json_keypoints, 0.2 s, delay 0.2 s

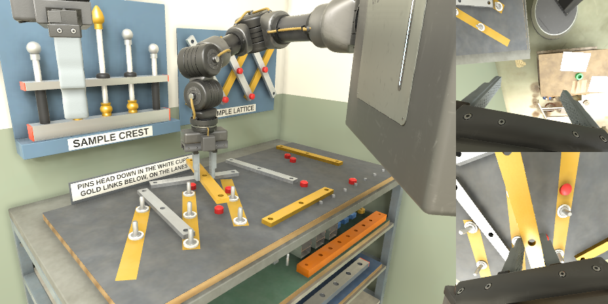R 433 -350 113, 0 -1 -100, -88 -47 0, 30. L 484 108 376, 0 0 -100, -54 84 0, 110. Camera 265 456 433, 13 -95 -30, -99 -14 1
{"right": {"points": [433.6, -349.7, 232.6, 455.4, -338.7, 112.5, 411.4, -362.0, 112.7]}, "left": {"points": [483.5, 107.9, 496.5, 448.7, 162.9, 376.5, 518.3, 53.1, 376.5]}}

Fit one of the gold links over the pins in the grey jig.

{"right": {"points": [493.5, -267.0, 233.7, 502.9, -263.9, 113.7, 484.4, -271.3, 113.7]}, "left": {"points": [482.9, 108.0, 496.6, 448.2, 162.9, 376.6, 517.8, 53.1, 376.7]}}
